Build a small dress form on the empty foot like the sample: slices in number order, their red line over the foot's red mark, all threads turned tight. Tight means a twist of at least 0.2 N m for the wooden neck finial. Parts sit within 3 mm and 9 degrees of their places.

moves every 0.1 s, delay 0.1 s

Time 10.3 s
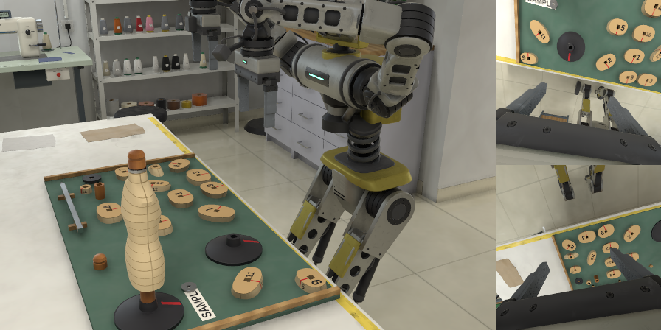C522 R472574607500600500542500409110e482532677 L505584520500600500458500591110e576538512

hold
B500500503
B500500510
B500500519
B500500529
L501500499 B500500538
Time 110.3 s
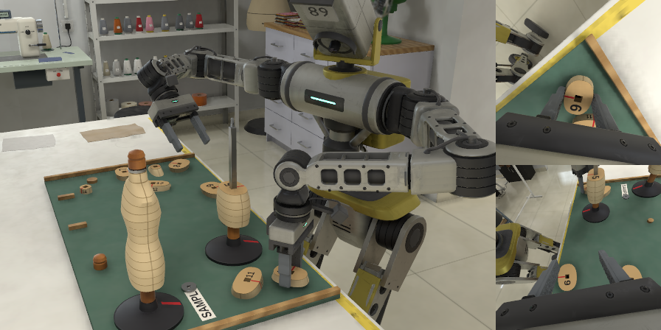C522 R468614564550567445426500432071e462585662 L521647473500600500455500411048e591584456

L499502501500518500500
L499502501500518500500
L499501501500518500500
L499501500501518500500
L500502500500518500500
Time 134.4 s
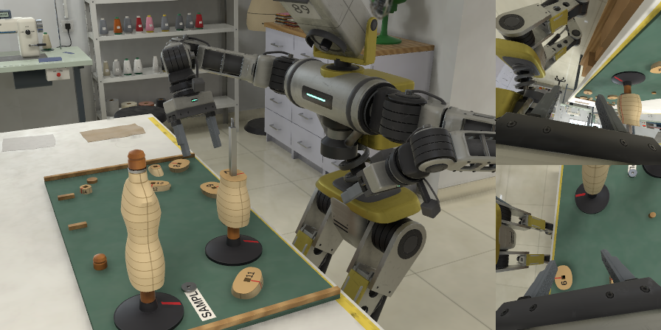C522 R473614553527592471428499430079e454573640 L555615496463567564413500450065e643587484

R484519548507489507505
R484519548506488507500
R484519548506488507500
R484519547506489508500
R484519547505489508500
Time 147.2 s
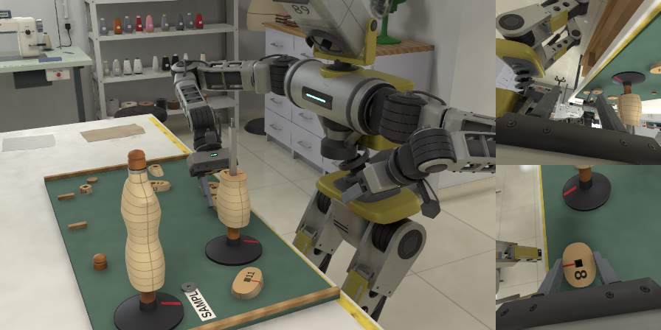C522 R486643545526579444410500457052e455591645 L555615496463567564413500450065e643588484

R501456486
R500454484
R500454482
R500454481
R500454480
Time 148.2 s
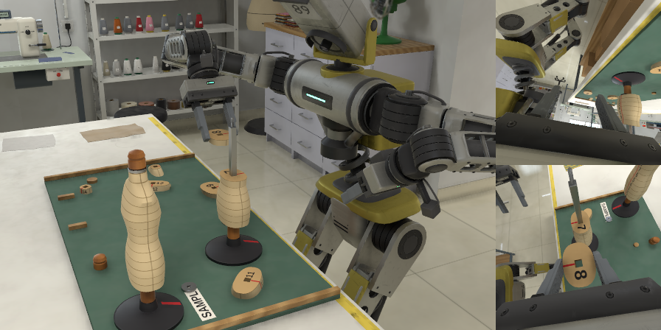C522 R486594525527579445410500457052e453568625 L555615496463567564413500450065e643588484

R501457480
R501461482
R500470486500501500500
R500481491
R500491496
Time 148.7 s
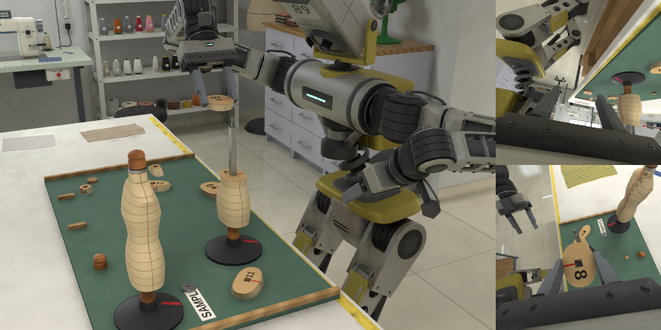C522 R487573516526579445410500457052e457558612 L555615496463567564413500450065e643588484

hold
hold
hold
R504501490
R508502480
R513503470
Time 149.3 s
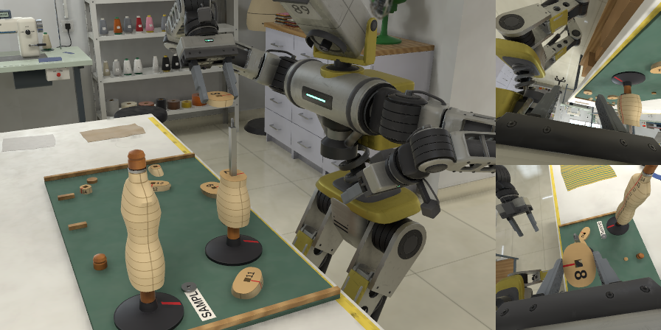C522 R487572514526579444410500457052e458556609 L555615496463567564413500450065e643588484

R515503466
R512506474
R507510486
R502517495
R501524498
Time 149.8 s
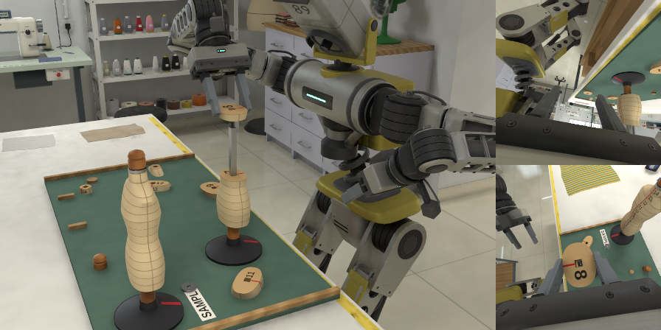C522 R494575501526579445410500457052e462556597 L555615496463567564413500450065e643588484

R500535499e493513505
R500544500500499500500
R500548501
R500545501
R500532500
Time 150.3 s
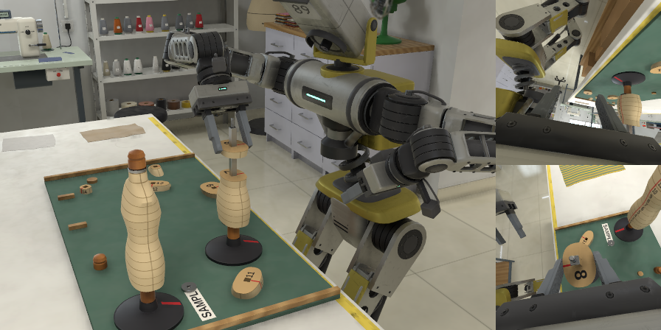C522 R494596500527579445410500457052e458564598 L555615496463567564413500450065e643588484

R500517500
R500506500
R500502500
hold
hold
R500500500500500500517
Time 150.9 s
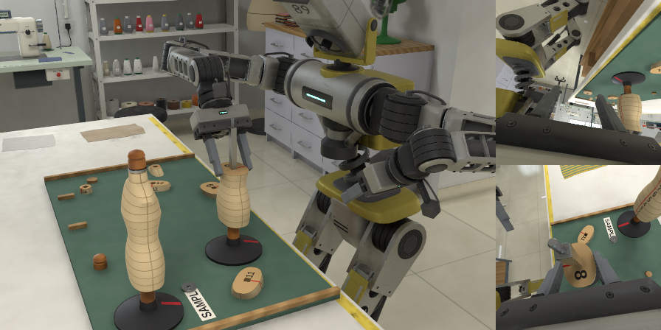C522 R494605500527579444410500457052e457569598 L555615496463567564413500450065e643588484

hold
hold
R500500500
R499499503
R496497507
R493493515
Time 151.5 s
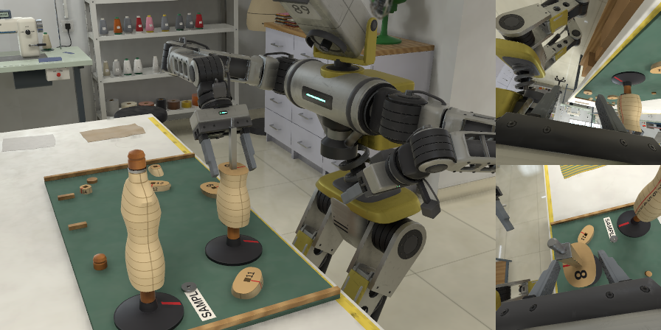C522 R494605500527579445410500457069e457569599 L555615496463567564413500450065e643588484

R490490524
R487492533
R486497540500498500500
R487505545500497500500
R489514547500496500500e498511547
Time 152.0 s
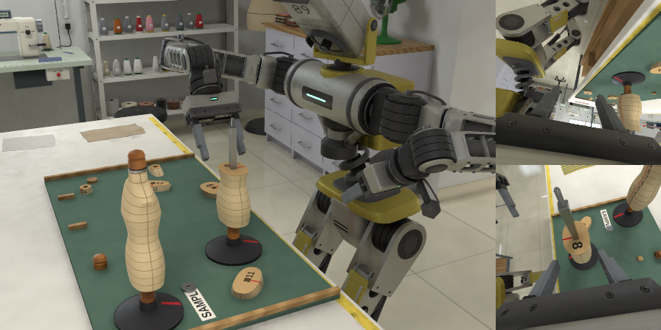C522 R488601515527579444410499456069e453569614 L555615496463567564413500450065e643588484

R491521548501495500503
R493527548501495499500
R494531547500495500500
R496532545500495500500
R497533544501495500504
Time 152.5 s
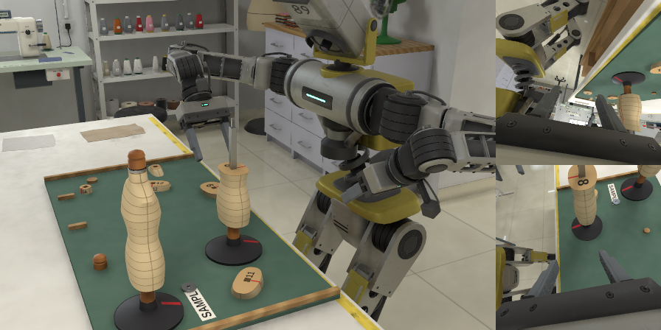C522 R482613541532579447414499448072e454579641 L555615496463567564413500450065e643588484

R496534544501495500500
R496534543501495500500
R497532541501495500500
R497526535500496500500
R497517525500497500500
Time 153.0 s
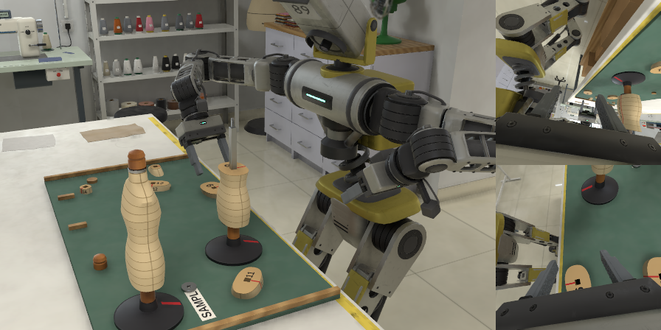C522 R480632565536579450419500441076e465588664 L555615496463567564413500450065e643588484

R499509514
R499504505
hold
hold
hold
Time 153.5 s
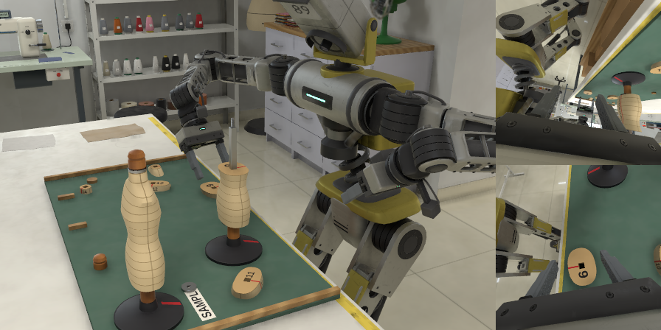C522 R479637572538579451421500439076e469589670 L555615496463567564413500450065e643588484

hold
R500507500
R500515500
R500520500
R500522500
R500518500e498500498
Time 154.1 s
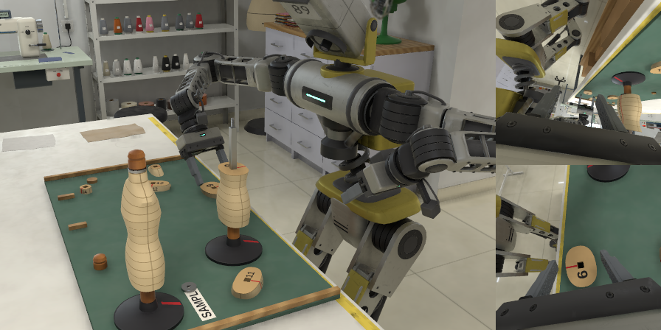C522 R479642572537579451421500439076e469590670 L555615496463567564413500450065e643588484

R500512500e498499497
R500506500
hold
hold
R500499500500501500460
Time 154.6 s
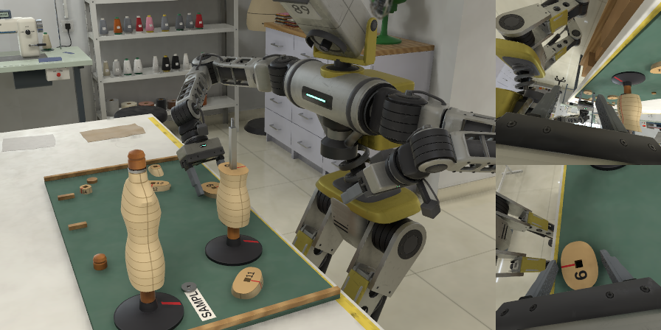C522 R479648572537579451421500439076e468591669 L555615496463567564413500450065e643588484

R500499500500501500460
R500500500500500500460
R500500500500500500490
R500499500500500500490
R500493497500500500490
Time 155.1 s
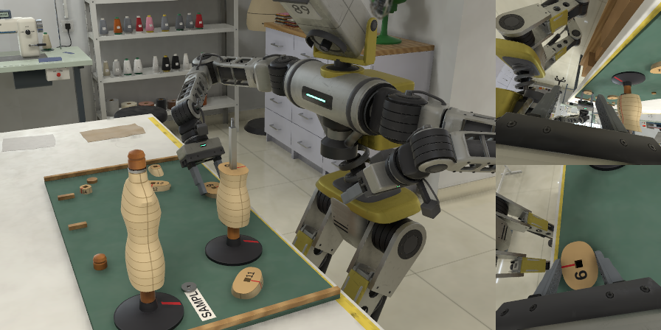C522 R479648572537579451421500439058e469591669 L555615496463567564413500450065e643588484

R500485494
R501473488500501500500
R502463482500503500500
R503459477500503500500
R503458473500503499500
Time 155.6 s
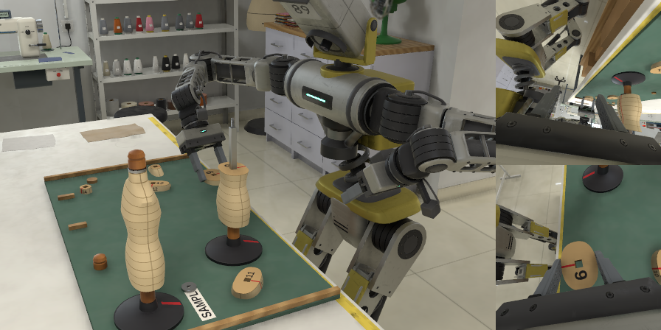C522 R480634566536579450419500442058e466588666 L555615496463567564413500450065e643588484

R503459471500503500500
R503460470500504500500
R503460469500504500500e485480470
R503460468499503500500e487479468
R504462468499503500500e490477467
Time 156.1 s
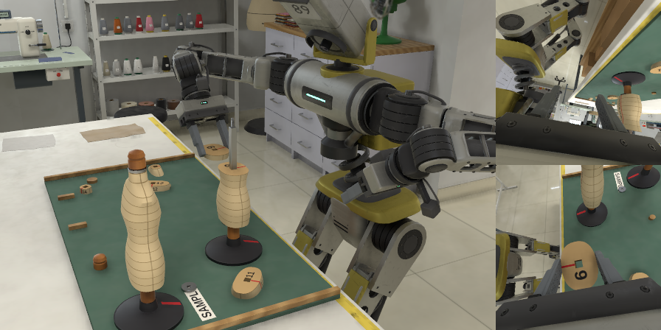C522 R482614551533579448416500446058e457580651 L555615496463567564413500450065e643588484

R504462468500504500500e492478466
R503461468500504500500e495477465
R503462467499503500500
R503462467499503500500
R503462468500503500500
